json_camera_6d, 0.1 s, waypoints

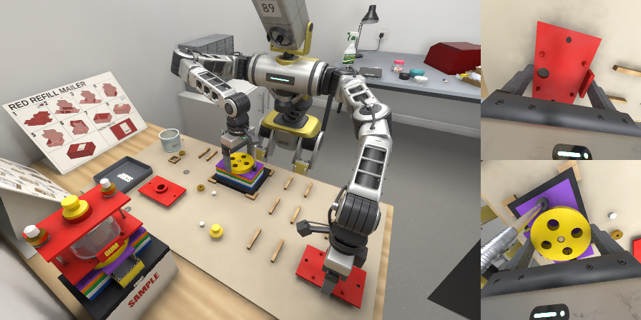R -3 5 780, 3 78 62, -69 47 -56, 97. L 217 261 535, 3 78 62, 52 -54 66, 93. Base. Camera 1398, -3 -78 -62
{"right": {"position": [-0.003, 0.005, 0.780], "rotation": [0.728, 0.408, -0.552, -0.685, 0.469, -0.557], "gripper": 0.097}, "left": {"position": [0.217, 0.261, 0.535], "rotation": [-0.856, -0.297, 0.423, 0.516, -0.544, 0.662], "gripper": 0.093}, "base": [0.000, 0.000, 0.000]}

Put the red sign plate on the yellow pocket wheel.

{"right": {"position": [-0.003, 0.001, 0.777], "rotation": [0.725, 0.409, -0.555, -0.688, 0.468, -0.554], "gripper": 0.092}, "left": {"position": [0.217, 0.260, 0.535], "rotation": [-0.857, -0.296, 0.423, 0.515, -0.545, 0.662], "gripper": 0.088}, "base": [0.000, 0.000, 0.000]}
